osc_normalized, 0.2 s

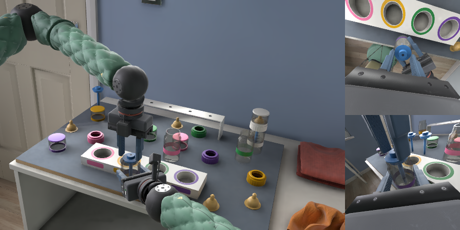R 573 -1 75, 27 94 -22, 96 -27 0, 54. L 568 -5 141, 0 0 -100, 40 -92 0, 42. Base. Camera 64 -633 675, 65 61 -45, 71 -70 6

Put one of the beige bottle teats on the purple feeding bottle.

[0.000, 0.000, 0.000, 0.000, 0.000, 0.000, 0.09, 0.039, -0.048, 0.059, 0.000, 0.000, 0.000, 0.24, 0.000, 0.000, 0.000]
